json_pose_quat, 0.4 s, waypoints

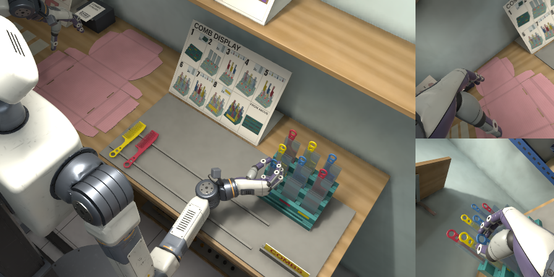R 556 -391 183, 100 -1 5, -1 -99 13, 18, tips 15 28 125, 23 61 126, 6 61 125, -10 43 55, -22 42 51. L 468 391 294, 0 0 -100, -100 0 0, 96, tips 15 12 123, 21 -106 124, 4 -106 125, -13 -107 122, -28 -104 102. Camera -146 -618 1272, 48 33 -81, 61 -79 4
{"right": {"position": [0.556, -0.391, 0.183], "rotation": [0.048, 0.690, 0.042, 0.721], "gripper": 0.018, "thumb": [0.015, 0.028, 0.125], "index": [0.023, 0.061, 0.126], "middle": [0.006, 0.061, 0.125], "ring": [-0.010, 0.043, 0.055], "little": [-0.022, 0.042, 0.051]}, "left": {"position": [0.468, 0.391, 0.294], "rotation": [0.000, 0.707, -0.707, 0.000], "gripper": 0.096, "thumb": [0.015, 0.012, 0.123], "index": [0.021, -0.106, 0.124], "middle": [0.004, -0.106, 0.125], "ring": [-0.013, -0.107, 0.122], "little": [-0.028, -0.104, 0.102]}}

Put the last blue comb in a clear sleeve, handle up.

{"right": {"position": [0.556, -0.390, 0.180], "rotation": [0.048, 0.690, 0.041, 0.721], "gripper": 0.005, "thumb": [0.014, 0.028, 0.125], "index": [0.023, 0.060, 0.126], "middle": [0.006, 0.060, 0.125], "ring": [-0.010, 0.044, 0.055], "little": [-0.021, 0.041, 0.052]}}
